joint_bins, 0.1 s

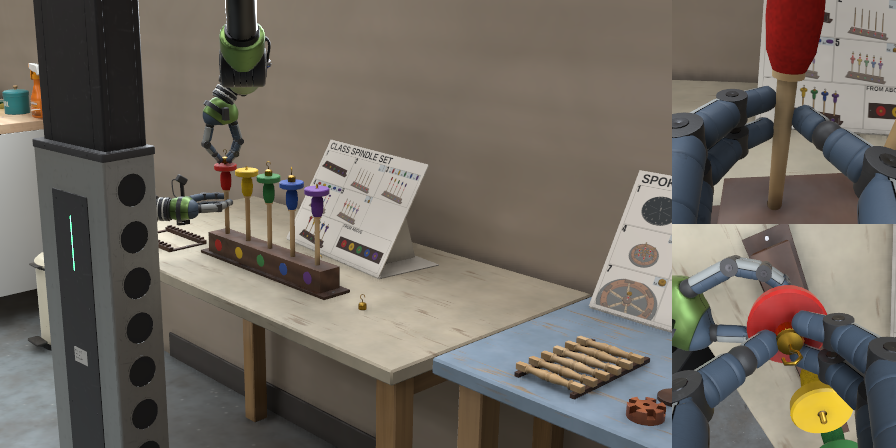R joints -48 34 55 35 -102 72, 414 241 262, 5 0 -100, 94 -35 5, 7, tips 0 -12 144, 12 14 146, -12 11 146. L joints 47 -3 40 81 -97 -54, 412 241 145, 97 -24 0, -24 -97 0, 9, tips 0 13 146, 12 -13 147, -12 -13 148. Torso joints 837. Base. Camera -1139 -1610 740, 70 66 -26, 68 -73 0

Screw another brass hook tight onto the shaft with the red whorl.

128 128 128 128 128 128 0 128 128 128 128 128 128 128 128 128 128 128 128 128 128 128 0 128 124 126 128 132 126 128 131 126 128 128 128 128
